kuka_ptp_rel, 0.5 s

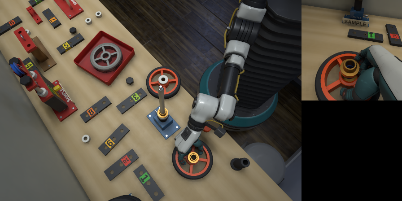R joints 28 4 62 -4 -43 56, 644 -275 811, 36 37 -86, 72 -70 0, 38, tips 15 10 124, 15 83 125, 6 43 74, -10 40 66, -22 39 59. Torso joints 389. Base. Camera 749 -342 1626, -33 -17 -93, -28 96 -8

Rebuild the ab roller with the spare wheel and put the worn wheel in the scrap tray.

PTP_REL {A1 0.04, A2 0.00, A3 -0.74, A4 -0.06, A5 0.69, A6 0.08}
GRIP(30.4)
SET_thumb({thumb_x 0.0, thumb_y 4.9, thumb_z 0.0})
SET_index({index_x -0.2, index_y -6.6, index_z 0.0})
